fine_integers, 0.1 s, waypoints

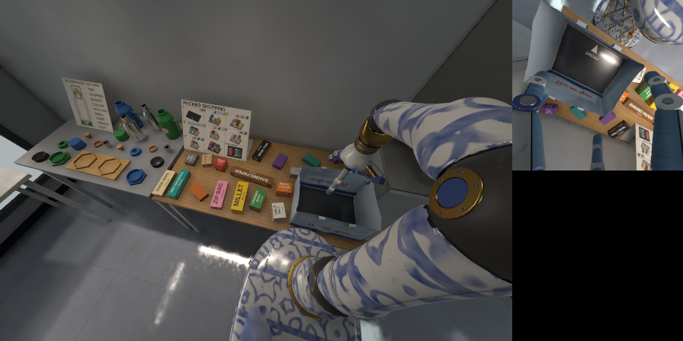R 395 -37 345, 0 0 -100, 0 100 0, 142, tips 0 -82 147, 71 41 147, -71 41 147. Base. Camera 11 172 846, 55 14 -83, 26 -97 0
39495,-3712,34508,0,-31404,35,14210,0,-8183,14667,7070,4079,14674,-7069,4081,14674,0,0,0

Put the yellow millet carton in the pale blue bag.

39397,-3870,34463,-1,-31415,2,14210,0,-8180,14669,7069,4078,14675,-7067,4079,14675,1081,2545,-1
